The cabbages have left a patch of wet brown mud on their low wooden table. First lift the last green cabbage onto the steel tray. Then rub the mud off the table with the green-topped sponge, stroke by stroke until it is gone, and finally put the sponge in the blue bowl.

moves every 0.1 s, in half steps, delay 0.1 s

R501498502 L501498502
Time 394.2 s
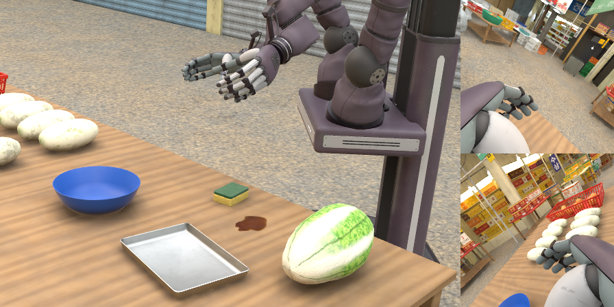C520 R488625737446535423417496556114t515476637i521609641m504609641r487610636l472611618e554527799 L499596617410542491488498599114t515524637i521391641m504391641r487390636l472389618e612518671

Lt500501499i500498499
Lt500507496i500491495m500495497r500498499l500499500
Lt500516491i500484490m500486492r500491495l499494497
Lt500519487i500483487m500482487r500487491l499490494
Lt500516487m500483487r500485489l498482486
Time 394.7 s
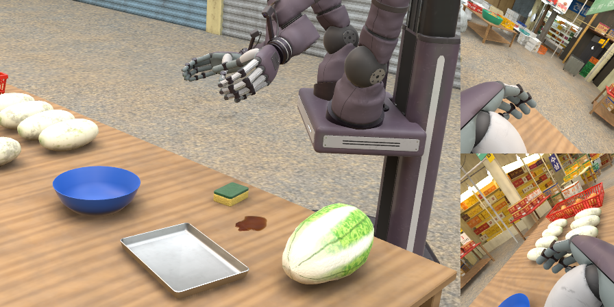C520 R488625738446535423417496556114t515476637i521609641m504609641r487610636l472611618e554527799 L499596617410542491488498599114t515532633i521382635m504385637r487387634l472388617e612518671

Li500491493r500484488l498487489
Lm500494496l499491492
Ll499494494
Li500499499
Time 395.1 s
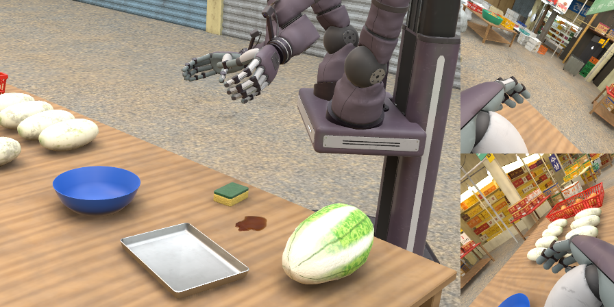C520 R488625738446535423417496556114t515476637i521609641m504609641r487610636l472611618e554527799 L499596617410542491488498599114t515548621i521368624m504368624r487367620l470370604e612518671

Rt508505502i500504499m500501500
Rt538528503i502518494m500509500r500505499l500501500
Rt566565490i503529487m500533495r498518496l497506496
Rt560596465i505539476m500541490r497533489l494513491
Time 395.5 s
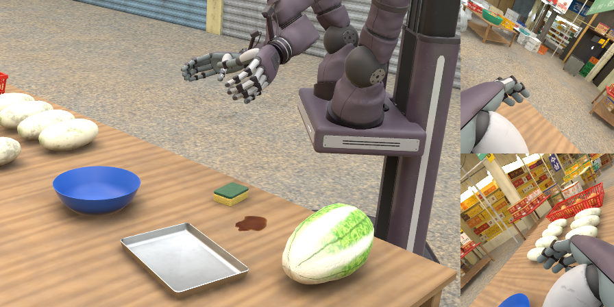C520 R488625737446535423417496556114t529484640i522616639m504612641r487611636l472611618e554527799 L499596617410542491488498599114t515548620i521367623m504366624r487366619l469366600e612518671

Rt515606447i503525483m500545478r496537483l489521483
Rt481577457i502513490m500526483r497527484l490521481
Ri501508491m500514488r498513489
Rt485514492i501506493m500505495r498508492
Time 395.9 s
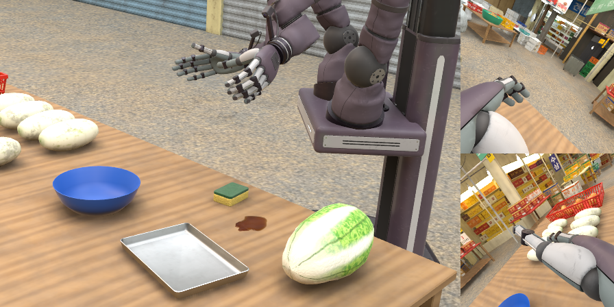C520 R488625738446535423417496556041t579604590i526653617m504666621r483653619l462629605e554527799 L499596617410542491488498599114t515548620i521367623m504366624r487366619l469366600e612518671

Rt492505498r499505495
R507510496502498499500l499503496e483512518 L504500499
R512518489502496496500t497501500e462532554 L508502497502500499500
R512514489e452550590 L509504496
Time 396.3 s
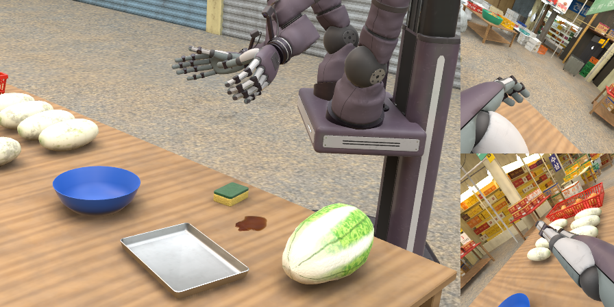C520 R488625737447535423417496556032t562618583i527659610m504671616r482661611l460633600e553528799 L499596617410542491488498599114t515548620i521367623m504366624r487366619l469366600e612518671

R506496494497496499500e458558613 L510504493503502498500
R504490495e465564610 L510506493
R504496492498494501500e468566596 L510506493504502499500
R508500490e468570584 L510506493
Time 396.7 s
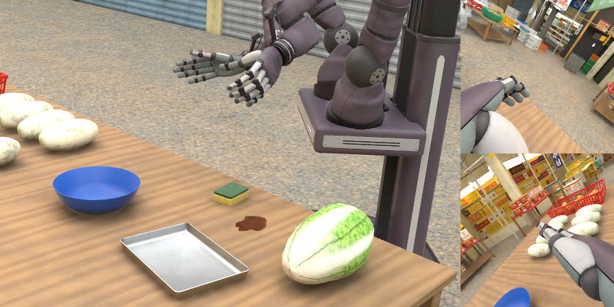C520 R490626735449536422416497554032t561618583i527659610m504671616r482661611l460633600e545537817 L500598616410544492489496599114t515548620i521367623m504366624r487366619l469366600e612518671

R504496492497496499500e474572580 L510506493503500498500
R506494494497496499500e481564566 L511506495503502498500
R506496494e486550548 L511506495503502498500
R507498493497496499500e488538529 L510506493
